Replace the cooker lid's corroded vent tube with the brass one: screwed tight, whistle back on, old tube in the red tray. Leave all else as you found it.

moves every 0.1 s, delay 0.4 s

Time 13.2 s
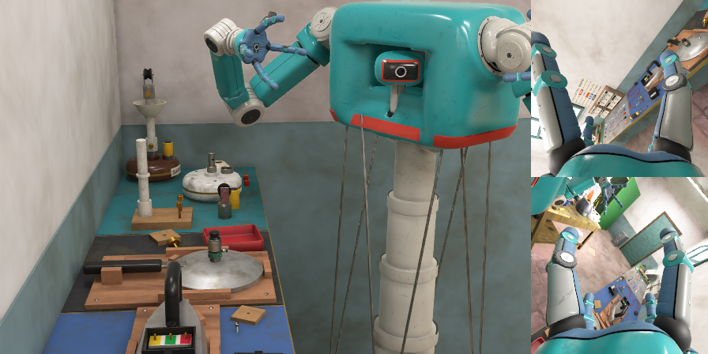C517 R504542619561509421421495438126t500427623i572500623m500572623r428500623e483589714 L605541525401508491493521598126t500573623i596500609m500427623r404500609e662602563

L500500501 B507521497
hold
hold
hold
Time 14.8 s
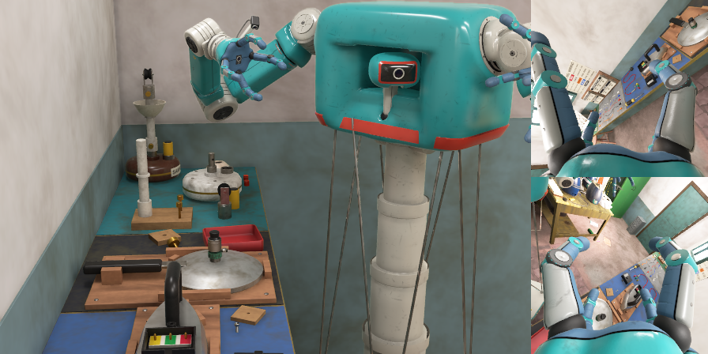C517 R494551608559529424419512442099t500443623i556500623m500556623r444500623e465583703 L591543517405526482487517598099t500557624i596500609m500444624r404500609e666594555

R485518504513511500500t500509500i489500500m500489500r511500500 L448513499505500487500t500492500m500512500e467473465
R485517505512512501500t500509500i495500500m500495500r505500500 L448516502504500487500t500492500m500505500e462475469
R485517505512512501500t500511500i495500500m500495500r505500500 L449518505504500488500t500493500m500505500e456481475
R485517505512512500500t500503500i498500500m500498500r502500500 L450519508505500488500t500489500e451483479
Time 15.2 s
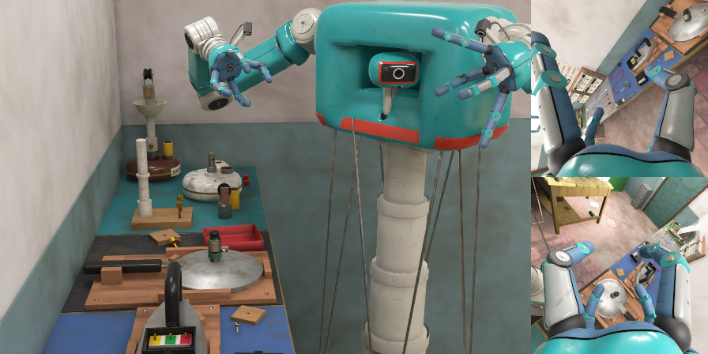C517 R487559610547545424412523459079t500450623i542500623m500542623r458500623e463577709 L568547514412545485489512599080t500550624i596500609m500457624r404500609e660582537

R485518504512513500500t500508499i484500496m500484496r516500496 L451522512505500487500t500496499m500509498e449488485
R486518504511514500500t500503500i499500500m500499500r501500500 L454524516504500487500t500485495i498500502m500524491r502500502e448492491
R486518505511514501500t500505500 L457526520504499487500t500497499i500500499m500504499r500500499e449495496
R486518505510513501500 L460528523504499487500t500498501m500494502e450498501
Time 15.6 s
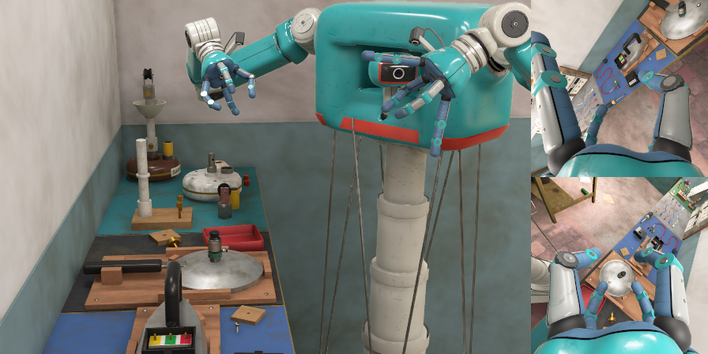C517 R480566612533559427406528480060t500461623i534500623m500534623r466500623e461572713 L546555515423562488491508599063t500541624i596500609m500465624r404500609e644572524

R486517505510514501500 L463529526504500488500m500487504e452500506
R485517505510515501500 L465531529504500489500i502500498r498500498
R486518505509514502500 L470532531503499493500i502500498r498500498
R486518505508514502500 L473533533i502500498r498500498
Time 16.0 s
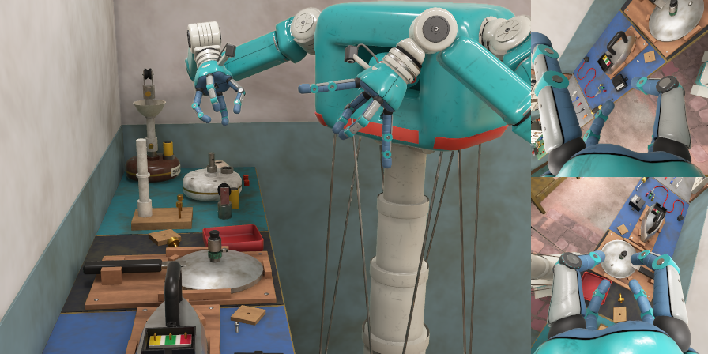C517 R473574613518571432405529505051t500466623i530500623m500530623r470500623e459569715 L527566522437577492491503600039t500530621i595500610m500478620r405500610e621568520

R486517504508515502500 L476533534500500500500
R486518504508516503500 L478533536i502500498r498500498e479519519
R486518504507516503500 L478534536i502500498r498500498e480519521
R486518505507515503500 L477534536i502500498r498500498e480517521
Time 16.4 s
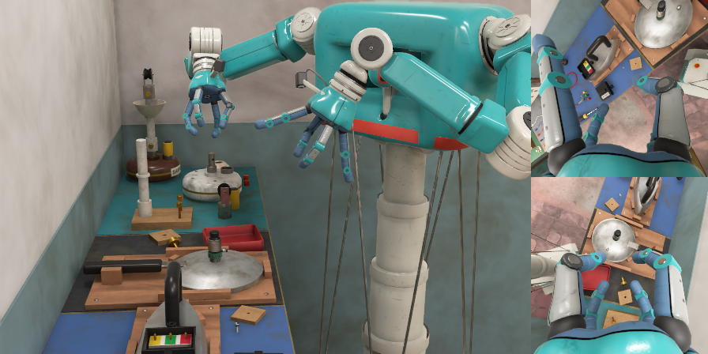C517 R466582615503580441408525529052t500467623i532500623m500532623r468500623e459567714 L512579535448585495490500600052t500533623i593500611m500468623r407500611e603569524

R486518505506515503500 L476533535i502500498r498500498e480515522
R486518504506516504500 L476534534501500500500e480514524
R486518504506516504500 L475534534e479512525
R486519504505515504500 L474534533i504500497r496500497e479510526
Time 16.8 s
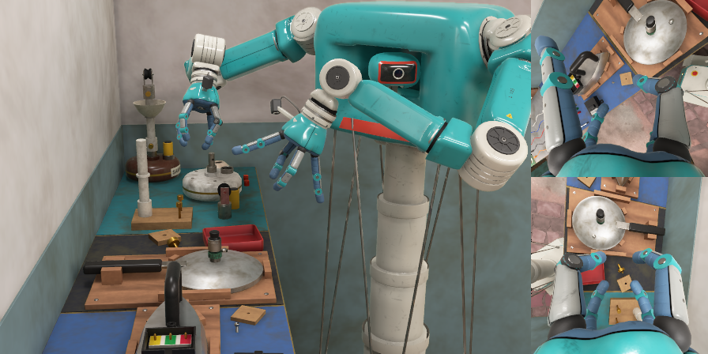C517 R459590617487586451417518553052t500467623i532500623m500532623r468500623e458567712 L502594550448585495491500600052t500533623i591500613m500467623r409500613e594577532

R485520505504513504500 L474532531e479507527
R484519506502509503500 L475528528e480504526
R486517505501504502500 L481522521i503500497r497500497
R489514504 L487515514i503500497r497500497
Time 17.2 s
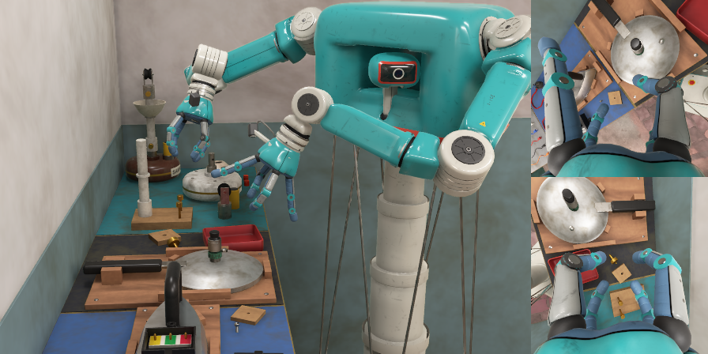C517 R452598619472589464431508572052t500467623i532500623m500532623r468500623e458569708 L491609565448585495491500600052t500533623i590500614m500467623r410500614e585583542

R494508502 L494508507i503500497r497500497
Li502500498r498500498
R501500501500501500500
hold
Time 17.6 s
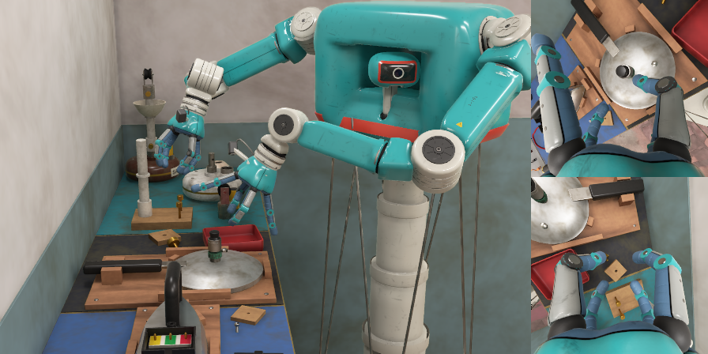C517 R445605621465589470440503580052t500467623i532500623m500532623r468500623e459572708 L481620575448585495491500600052t500533623i593500611m500467623r407500611e577585553

Li502500498r498500498
Li502500498r498500498
Li502500498r498500498
hold
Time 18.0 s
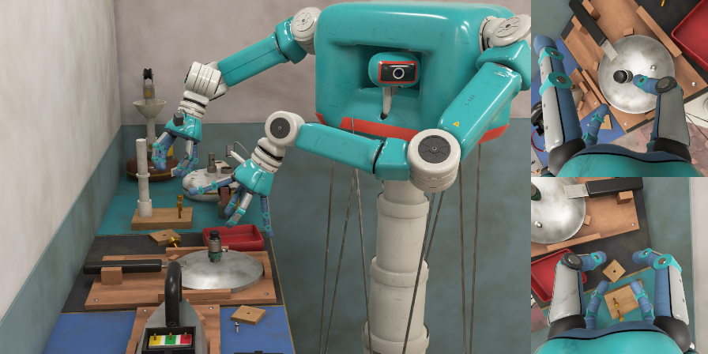C517 R444606621465589470440503580052t500467623i532500623m500532623r468500623e460572708 L480621576448585495491500600052t500533623i592500612m500467623r408500612e575585555

R501501501 L501501501
hold
R501501501
hold
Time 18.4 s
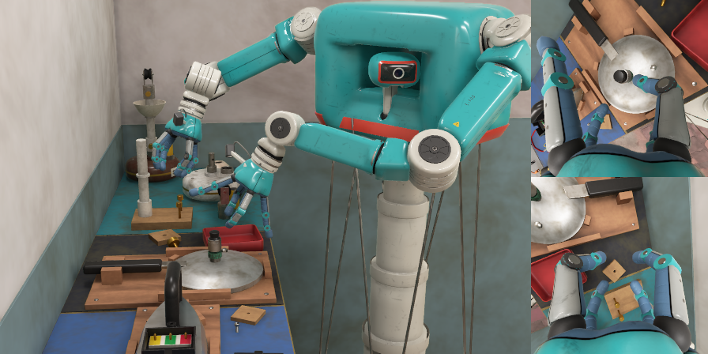C517 R444606621465589470440503580052t500467623i532500623m500532623r468500623e460572708 L480621576448585495491500600052t500533623i590500613m500467623r410500613e575585555

hold
L497507501
L494515503t500495500i506500495m500504500r494500495
L491520504t500494500m500505500e493498506
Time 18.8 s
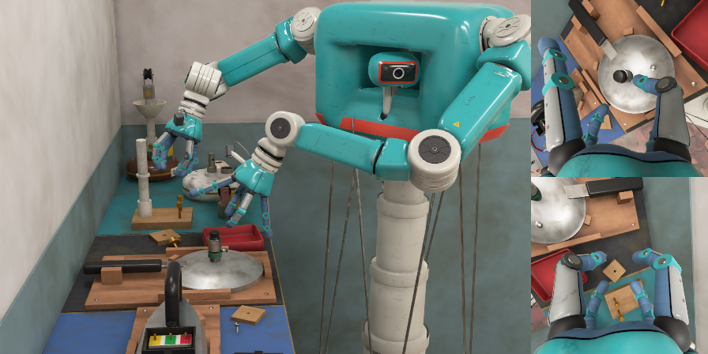C517 R444606622465589470440503580052t500467623i532500623m500532623r468500623e460572708 L480621577448585495491500600052t500533623i590500614m500467623r410500614e575585555

L490522504t500494500i506500495r494500495e491495505
L490520501t500494500m500505500e491496506
L491516500500500500500t500494500m500505500e493497507
L493513501t500494500m500505500
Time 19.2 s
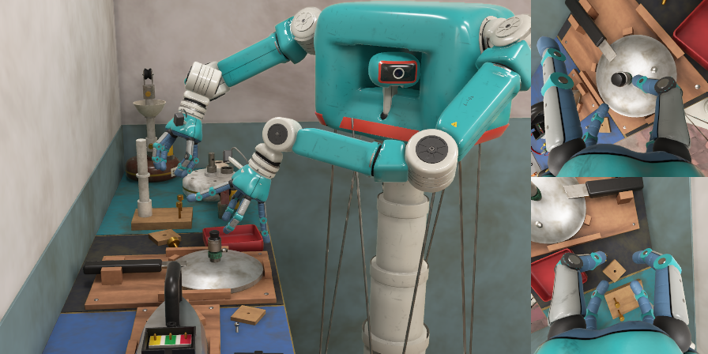C517 R444606622465589470440503580052t500467623i532500623m500532623r468500623e460572708 L478625577448585495491500600048t500531623i592500613m500469623r408500613e575586556

L495510500t500494500m500505500
R501501500 L498506500t500494500m500505500
Lt500494500m500505500
Lt500500499m500505500
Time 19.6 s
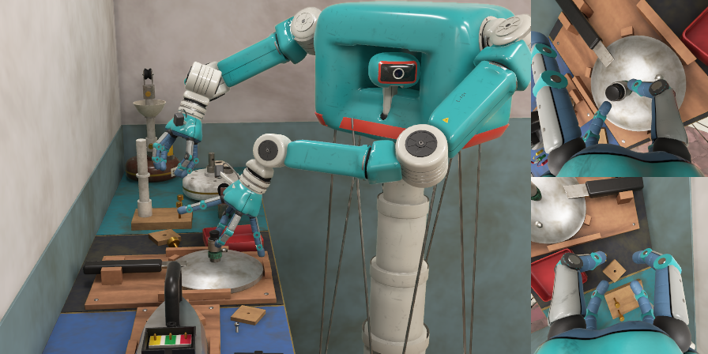C517 R444606622465589470440503580052t500467623i532500623m500532623r468500623e460573708 L474633577448585495491500600035t500523623i596500609m500474623r404500609e571584559

Lt500501499m500503500
Lt500493497i499500500m500508497r501500501
L500501500t500486494i497500503m500514493r503500503
L500501501t500483492i495500504m500518490r506500505
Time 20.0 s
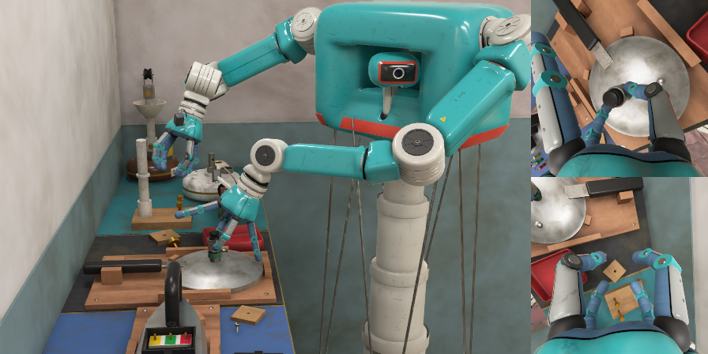C517 R444606621465589470440503580052t500467623i532500623m500532623r468500623e460573708 L473635577448585495491500600025t500518624i596500609m500479623r404500609e570584560

Li495500504m500518490r507500505
Li495500504m500519490r506500505
Lt500486493i495500504r505500504
Li494500504r506500504
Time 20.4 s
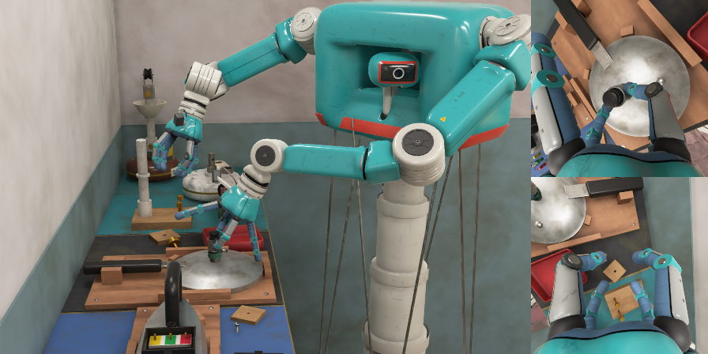C517 R444606621465589470440503580052t500467623i532500623m500532623r468500623e460573708 L473635577448585495491500600022t500517623i595500610m500481623r405500610e570584560

L499501500
Li494500504r503500502
Li494500503r504500502
hold
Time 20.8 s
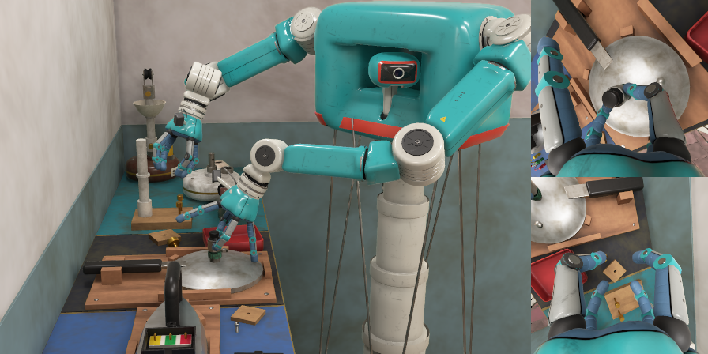C517 R444606621465589470440503580052t500467623i532500623m500532623r468500623e460573708 L473635577448585495491500600022t500516623i589500614m500481623r412500615e570584560

Li496500502
L500498501i495500502r504500502
L500492501
L501488500i496500502r504500502
